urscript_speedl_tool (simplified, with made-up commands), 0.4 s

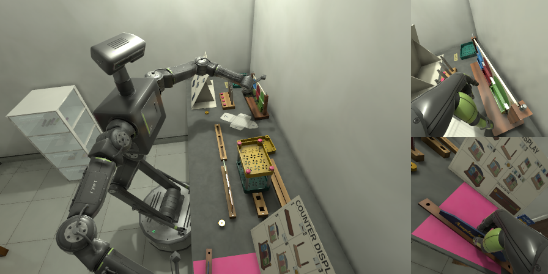R -67 888 122, 0 100 0, 100 0 5, 0, tips 15 39 124, 20 54 125, 4 53 125, -13 52 121, -28 50 109. L 261 796 1169, 37 93 -1, 13 -6 -99, 62, tips 15 6 124, 15 -99 125, 6 -44 74, -10 -40 66, -21 -39 59. Base. Camera 925, -6 69 72, 100 8 0

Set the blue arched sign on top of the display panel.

right: speedl(in_tool([0.000, 0.001, -0.011, 0.00, 0.00, 0.00]), a=5)
right: rq_move(255)
right: set_thumb([0.000, 0.000, 0.000])
right: set_index([0.000, 0.000, 0.000])
right: set_middle([0.000, 0.000, 0.000])
right: set_ring([0.000, 0.000, 0.000])
right: set_little([-0.001, 0.004, 0.001])
left: speedl(in_tool([0.002, 0.013, -0.010, 0.00, 0.01, 0.14]), a=5)
left: rq_move(90)
left: set_thumb([0.000, 0.000, 0.000])
left: set_index([0.000, 0.000, 0.000])
left: set_middle([0.000, 0.000, 0.000])
left: set_ring([0.000, 0.000, 0.000])
left: set_little([0.000, 0.000, 0.000])
set_base([0.000, 0.000, 0.000])
